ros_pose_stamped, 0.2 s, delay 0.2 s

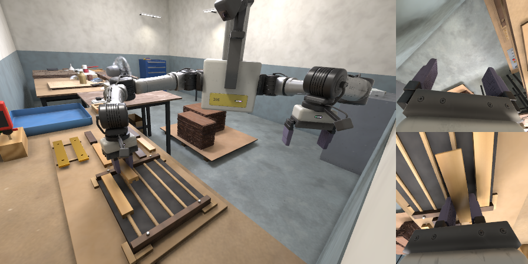R 621 -356 80, 4 5 -100, 74 -68 0, 29. L 578 204 209, 0 0 -100, 0 -100 0, 94. Base. Camera 1082 -73 436, -91 -8 -41, -11 99 5
right_pose: {position: {x: 0.6212, y: -0.3561, z: 0.0797}, orientation: {x: -0.915, y: -0.401, z: -0.029, w: 0.015}}
right_gripper: {position: 0.0290}
left_pose: {position: {x: 0.5777, y: 0.2038, z: 0.2091}, orientation: {x: -1.000, y: 0.000, z: 0.000, w: 0.000}}
left_gripper: {position: 0.0940}
base: {forward: 0.0000, left: 0.0000, turn_left: 0.000}

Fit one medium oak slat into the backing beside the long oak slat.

right_pose: {position: {x: 0.6302, y: -0.3487, z: 0.0696}, orientation: {x: -0.915, y: -0.401, z: -0.034, w: 0.015}}
right_gripper: {position: 0.0001}
left_pose: {position: {x: 0.5773, y: 0.2034, z: 0.2094}, orientation: {x: -1.000, y: 0.000, z: 0.000, w: 0.000}}
base: {forward: 0.0000, left: 0.0001, turn_left: 0.000}
